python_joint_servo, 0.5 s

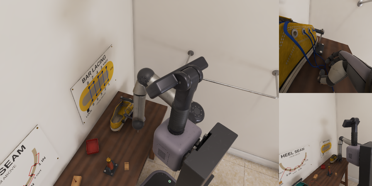R joints 118 -7 25 125 71 63 45, 399 -103 15, 49 9 -87, 7 -100 -6, 14, tips 14 21 90, 14 58 91, 6 37 62, -8 34 55. Torso joints 745. Base. Camera -161 426 1098, 48 -49 -73, -71 -71 0
arm.servo_j([2.064, -0.129, 0.440, 2.188, 1.241, 1.095, 0.778])
arm.gripper.move(0.014)
arm.move_thumb(0.014, 0.021, 0.090)
arm.move_index(0.014, 0.058, 0.091)
arm.move_middle(0.006, 0.037, 0.062)
arm.move_ring(-0.008, 0.034, 0.055)
torso.move(0.745)
base.move(0.000, 0.000, 0.000)

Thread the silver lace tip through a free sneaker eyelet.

arm.servo_j([2.176, -0.053, 0.477, 2.256, 1.306, 1.041, 0.640])
arm.move_index(0.015, 0.059, 0.091)
